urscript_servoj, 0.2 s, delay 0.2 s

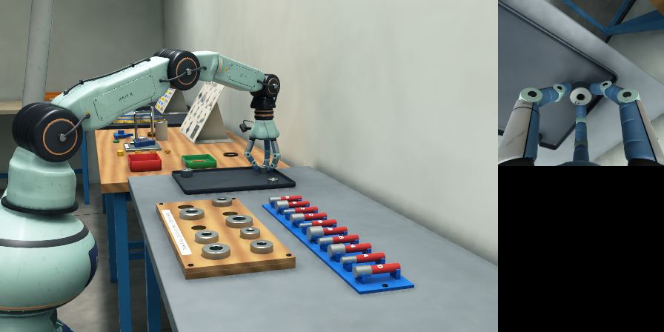R joints -30 56 42 -5 74 30, 578 335 13, 0 0 -100, 100 1 0, 32, tips 0 -25 146, 21 12 146, -20 12 146. Torso joints 243. Base. Camera 53 -1337 380, 27 94 -20, 96 -27 0
servoj([-0.5170, 0.9778, 0.7318, -0.0897, 1.2902, 0.5283])
rq_move(197)
set_thumb([0.000, -0.025, 0.146])
set_index([0.021, 0.012, 0.146])
set_middle([-0.020, 0.012, 0.146])
set_torso([0.243])
set_base([0.000, 0.000, 0.0000])

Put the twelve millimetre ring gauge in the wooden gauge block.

servoj([-0.5172, 0.9752, 0.7305, -0.0899, 1.2941, 0.5282])
rq_move(233)
set_thumb([0.000, -0.001, 0.134])
set_index([-0.008, -0.004, 0.127])
set_middle([0.008, -0.005, 0.127])
